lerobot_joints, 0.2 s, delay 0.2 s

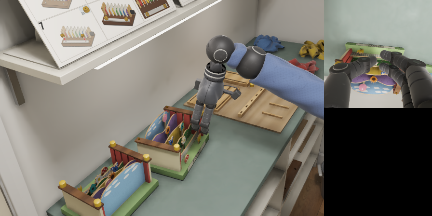R joints 21 8 39 95 -23 -105 -73, 719 -659 972, 16 -11 -98, 58 82 0, 5, tips 0 -14 175, 15 14 176, -15 13 177. Torso joints 944. Base. Camera 970 212 1595, -12 -84 -52, -98 19 -7
{"j1.pos": 20.7, "j2.pos": 8.2, "j3.pos": 38.6, "j4.pos": 94.6, "j5.pos": -23.0, "j6.pos": -105.2, "j7.pos": -72.7, "grip.pos": 3, "thumb_x.pos": 0.0, "thumb_y.pos": -13.6, "thumb_z.pos": 174.7, "index_x.pos": 15.2, "index_y.pos": 13.7, "index_z.pos": 176.5, "middle_x.pos": -15.2, "middle_y.pos": 13.4, "middle_z.pos": 176.7, "t1.pos": 943.9, "forward.pos": 0.0, "left.pos": 0.0, "turn_left.pos": 0.0}

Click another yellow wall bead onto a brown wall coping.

{"j1.pos": 19.6, "j2.pos": 8.3, "j3.pos": 49.4, "j4.pos": 95.6, "j5.pos": -26.0, "j6.pos": -108.0, "j7.pos": -82.8, "grip.pos": 13, "thumb_x.pos": 0.0, "thumb_y.pos": -21.8, "thumb_z.pos": 177.0, "index_x.pos": 15.2, "index_y.pos": 20.5, "index_z.pos": 178.0, "middle_x.pos": -15.2, "middle_y.pos": 20.3, "middle_z.pos": 178.2, "t1.pos": 943.9, "forward.pos": -0.1, "left.pos": 0.1, "turn_left.pos": 0.0}
